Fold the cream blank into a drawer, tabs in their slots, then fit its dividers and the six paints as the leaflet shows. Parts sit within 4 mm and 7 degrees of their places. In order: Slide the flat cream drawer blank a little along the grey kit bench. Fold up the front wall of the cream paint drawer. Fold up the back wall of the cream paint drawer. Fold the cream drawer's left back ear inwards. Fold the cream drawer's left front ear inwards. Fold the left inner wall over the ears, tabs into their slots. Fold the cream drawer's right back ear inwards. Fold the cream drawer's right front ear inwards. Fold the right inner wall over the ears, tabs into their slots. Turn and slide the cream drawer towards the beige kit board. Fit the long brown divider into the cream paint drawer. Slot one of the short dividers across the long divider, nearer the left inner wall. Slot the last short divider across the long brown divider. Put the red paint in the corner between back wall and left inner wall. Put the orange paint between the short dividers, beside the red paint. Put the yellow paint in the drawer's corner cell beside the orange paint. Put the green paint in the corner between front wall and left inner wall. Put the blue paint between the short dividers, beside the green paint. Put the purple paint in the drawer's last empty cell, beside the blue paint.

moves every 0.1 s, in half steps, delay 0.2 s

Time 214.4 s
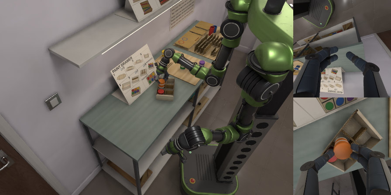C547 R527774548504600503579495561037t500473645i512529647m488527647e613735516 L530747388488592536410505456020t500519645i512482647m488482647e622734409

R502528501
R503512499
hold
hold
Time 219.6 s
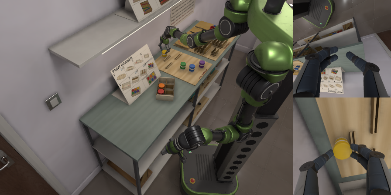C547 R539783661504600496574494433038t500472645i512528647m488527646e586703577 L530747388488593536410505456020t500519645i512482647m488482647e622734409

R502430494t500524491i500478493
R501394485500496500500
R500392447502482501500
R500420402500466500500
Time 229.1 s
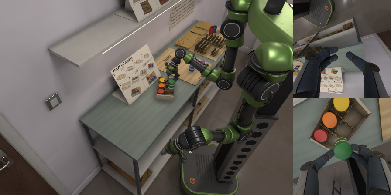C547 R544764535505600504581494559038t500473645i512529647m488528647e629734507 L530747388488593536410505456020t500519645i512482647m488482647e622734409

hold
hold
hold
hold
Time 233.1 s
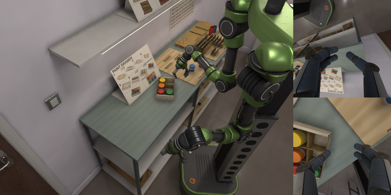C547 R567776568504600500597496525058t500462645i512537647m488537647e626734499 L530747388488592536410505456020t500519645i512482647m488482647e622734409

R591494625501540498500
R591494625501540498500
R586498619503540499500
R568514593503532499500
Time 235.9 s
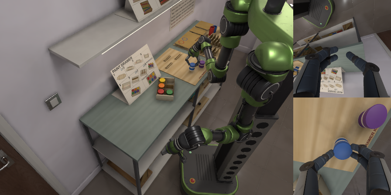C547 R595777607505600499598495480037t500473644i512529647m488527646e617735519 L530747388488593536410505456020t500519645i512482647m488482647e622734409

R422456405500462500500
R410480392500456500500
R405494386499454502500
R405498386497454501500
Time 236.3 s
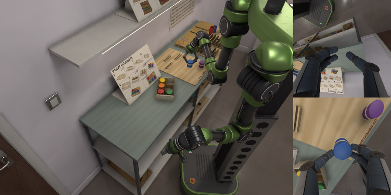C547 R585765596506600500600494496037t500473644i512528647m488527646e617735516 L530747388488593536410505456020t500519645i512482647m488482647e622734409

R405500386497454501500
R405500386497454501500
R405500386499452502500
R405500388499452502500
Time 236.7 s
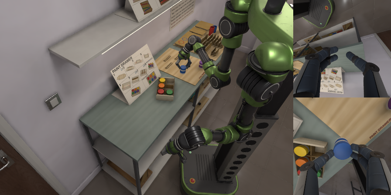C547 R569764576506600502597494523037t500473644i512528647m488527646e620735508 L530747388488593536410505456020t500519645i512482647m488482647e622734409

R405500386499452502500
R408502392497456501500
R426510411497464501500
R447518436497474501500
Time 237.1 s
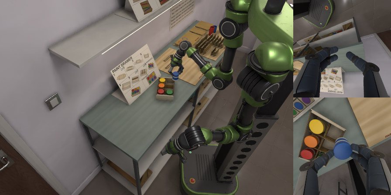C547 R552764557505600503587494549037t500473644i512528647m488527646e624735507 L530747388488593536410505456020t500519645i512482647m488482647e622734409

R473518464
hold
R499502497499498502500
hold
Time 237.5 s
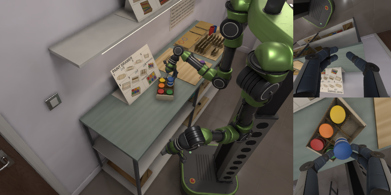C547 R543767546505600503579494561037t500473644i512528647m488527646e623735509 L530747388488592536410505456020t500519645i512482647m488482647e622734409

hold
R500504500
R502512501
R502530501
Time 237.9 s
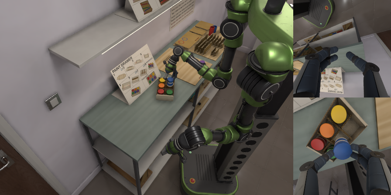C547 R543767546504600503578495562037t500473644i512528647m488527646e623735509 L530747388488592536410505456020t500519645i512482647m488482647e622734409

R502546501
R502560501
R503564499
R503558499
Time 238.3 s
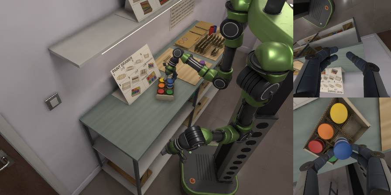C547 R543774547504600503578495562037t500473644i512528647m488527646e624735508 L530747388488592536410505456020t500519645i512482647m488482647e622734409

R503546499
R502528501
hold
hold
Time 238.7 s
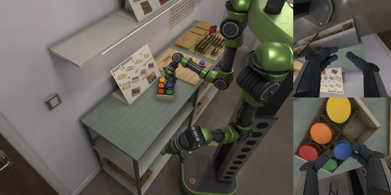C547 R543783546504600503578495562037t500473644i512528647m488527646e626735508 L530747388488592536410505456020t500519645i512482647m488482647e622734409

R503498499
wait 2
Rt500523492i500478493m500480493
Rt500518495i500483495m500484495
R502500501t500506499i500494499m500495499
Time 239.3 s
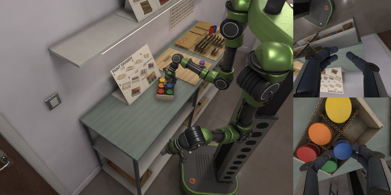C547 R543784547504600503578495562037t500473644i512528647m488527646e626735507 L530747388488592536410505456020t500519645i512482647m488482647e622734409

Rt500499500i500501500m500501500
Rt500498500i500502500m500503500
R503494499t500497500i500504500m500503500
R503474499t500497500i500504500m500504500
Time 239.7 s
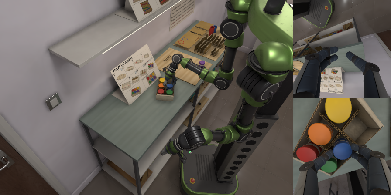C547 R543784547504600503578495562041t500471645i512530647m488528646e626735507 L530747388488592536410505456020t500519645i512482647m488482647e622734409

R507456505500502500500t500492500i500507500m500508500
R536458535500514500500
R571474567500528500500t500494501
R599488591500538500500
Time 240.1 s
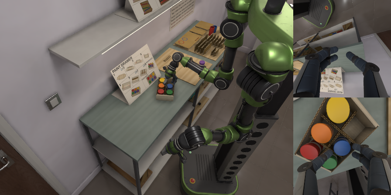C547 R544779547504600503579495561051t500466645i512535647m488534646e626735508 L530747388488592536410505456020t500519645i512482647m488482647e622734409

R608492599500542500500
R610494602500542500500
R608494601501542498500
R608496601501542498500
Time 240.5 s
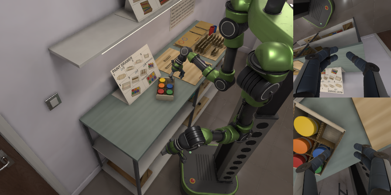C547 R559777562504600502590496543059t500461646i512537647m488537646e626734503 L530747388488592536410505456020t500519645i512482647m488482647e622734409

R607496603501542498500
R609496604503542499500
R609494604503542499500
R610494602501542498500
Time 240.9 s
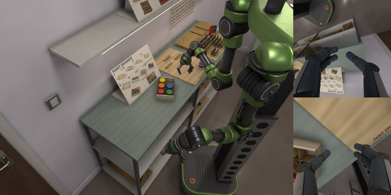C547 R579776582504600500599496516059t500461646i512537647m488537646e620735504 L530747388488592536410505456020t500519645i512482647m488482647e622734409

R610494602501542498500
R610496602501544498500
R607496603501544498500
R607496603501544498500
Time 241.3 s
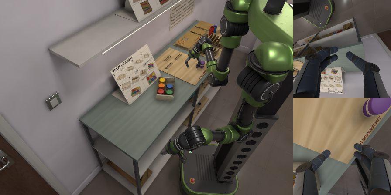C547 R598775600504600499599496491059t500461646i512537647m488537646e618735514 L530747388488592536410505456020t500519645i512482647m488482647e622734409

R605498598501540498500
R583512575501532498500
R556526550501520498500
R528526523501510498500
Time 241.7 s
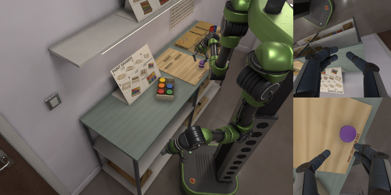C547 R615775616504600497594495467059t500461646i512537647m488537646e619734528 L530747388488592536410505456020t500519645i512482647m488482647e622734409

R510514508503504499500
hold
hold
hold
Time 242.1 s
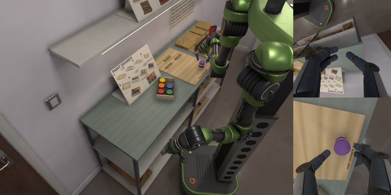C547 R618779620505600497593495463059t500461646i512537647m488537646e620733530 L530747388488593536410505456020t500519645i512482647m488482647e622734409

hold
hold
R501518498t500505500i500495500m500495500
R501534498
R501532498t500505500i500495500
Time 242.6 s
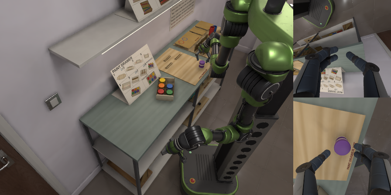C547 R618779620505600498593495463059t500461646i512537647m488537646e620734530 L530747388488593536410505456020t500519645i512482647m488482647e622734409

Rt500505500i500495500m500495500
Rt500505500i500495500m500495500
R503500499t500505500i500495500m500495500
Rt500505500i500495500m500495500
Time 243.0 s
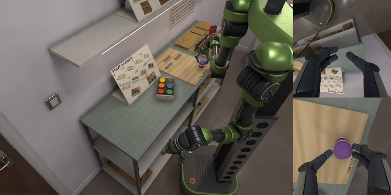C547 R618783620505600498593495463045t500468646i512531647m488531647e620734529 L530747388488593536410505456020t500519645i512482647m488482647e622734409

Rt500501500i500499500m500495500
Rt500505499i500496499m500497500
Rt500515495i500489497m500490497
Rt500524491i500482495m500483495
R501498498t500527490i500479494m500480494
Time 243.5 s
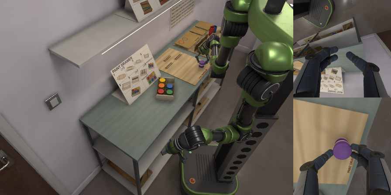C547 R618783620505600498593495463041t500470646i512529647m488528647e620734529 L530747388488592536410505456020t500519645i512482647m488482647e622734409

R501490498m500480494
R501474498t500524491i500478493
R499434497
R492398493500498500500
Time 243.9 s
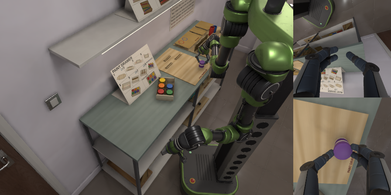C547 R618783620505600498593495463038t500473645i512528646m488527646e620734529 L530747388488593536410505456020t500519645i512482647m488482647e622734409

R464394470500490500500
R433420446500480500500
R403456422500472500500
R389480413500468500500
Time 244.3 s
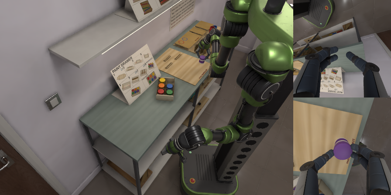C547 R613767616505600499594495467038t500473645i512528646m488527646e619734528 L531747388488593536410505456020t500519645i512482647m488482647e622734409

R384494409497468501500
R385498407497468501500
R385500407499468502500
R384500409499466502500
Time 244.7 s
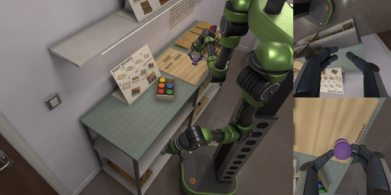C547 R594764601506600499599494486038t500473645i512528646m488527646e617735517 L530747388488593536410505456020t500519645i512482647m488482647e622734409

R384500409499466502500
R384500409499466502500
R384500409499468502500
R384500409499468502500
